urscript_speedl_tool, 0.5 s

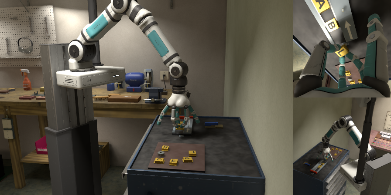R 136 415 1244, 0 100 0, 4 0 -100, 22, tips 0 -19 145, 94 -31 143, 10 16 145, -11 16 145, -89 -29 145. Camera 475, -1 22 97, 100 3 0

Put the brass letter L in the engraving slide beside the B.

speedl(in_tool([0.004, -0.028, 0.046, 0.00, 0.01, 0.36]), a=5)
rq_move(243)
set_thumb([0.000, 0.000, 0.000])
set_index([0.000, 0.000, 0.000])
set_middle([0.002, -0.002, 0.000])
set_ring([0.000, 0.000, 0.000])
set_little([0.000, 0.000, 0.000])
